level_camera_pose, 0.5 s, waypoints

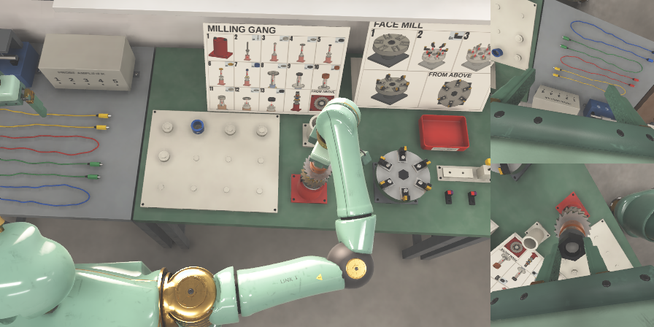R 179 1019 386, 0 100 1, -46 1 -89, 35. L -531 887 444, 0 100 0, -100 0 -5, 110. Base. Camera 1301, -1 94 34, 100 1 0
R545755347500600501454501411035 L367722361500600500400500495110 B500500500

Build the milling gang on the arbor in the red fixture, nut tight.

R545755346500600501400500500001
